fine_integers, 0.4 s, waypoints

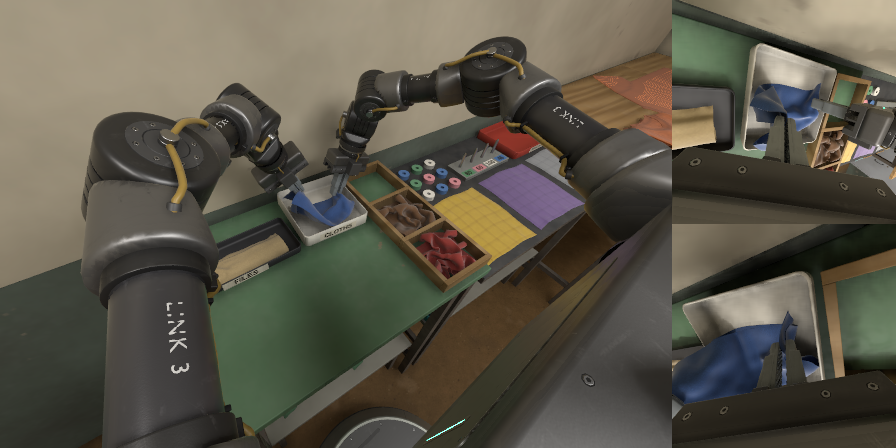R 659 -234 52, 2 30 -95, -11 -95 -30, 7. L 655 -107 124, 7 -46 -89, -13 -88 45, 3. Base. Camera 161 175 615, 52 -43 -74, -60 -80 5
65918,-23353,5158,-28327,1677,-49,728,65537,-10736,12409,26608,-1478,1300,267,0,0,0

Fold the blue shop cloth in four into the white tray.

66031,-22867,2713,-28814,1720,169,503,65473,-10766,11431,26234,-1437,1331,530,1,1,0
